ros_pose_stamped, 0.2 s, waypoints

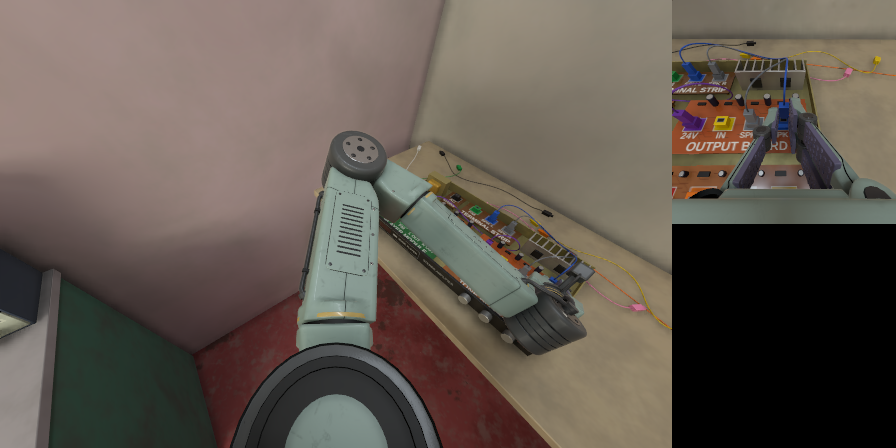R 488 -461 65, 51 -68 -52, -80 -59 -2, 12. Base. Camera 235 0 547, 67 0 -75, 0 -100 0
pose: {position: {x: 0.4884, y: -0.4615, z: 0.0646}, orientation: {x: 0.776, y: -0.396, z: 0.440, w: 0.215}}
gripper: {position: 0.0119}
base: {forward: 0.0000, left: 0.0000, turn_left: 0.000}

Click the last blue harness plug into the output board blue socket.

pose: {position: {x: 0.4886, y: -0.4614, z: 0.0581}, orientation: {x: 0.777, y: -0.396, z: 0.440, w: 0.215}}
gripper: {position: 0.0000}
base: {forward: 0.0000, left: -0.0001, turn_left: 0.000}
